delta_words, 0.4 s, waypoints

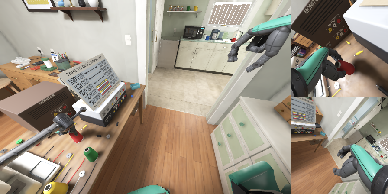R 305 112 303, -3 99 14, -27 -14 95, 44, tips 16 17 125, 24 76 125, 6 76 125, -10 40 66, -21 39 59. L -446 567 318, 1 100 0, 90 -1 -43, 35, tips 15 -19 124, 24 -69 125, 6 -70 125, -9 -40 59, -21 -39 54. Base. Head -15 38. Camera 657, 1 65 76, 100 -1 0

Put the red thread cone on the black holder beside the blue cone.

R right 0 open 1t500500500i500500500m500500500r500500499l500500500 L up 33 near 1 close 15t501486497i499507498m500507498r499499497l500499499 B500500500
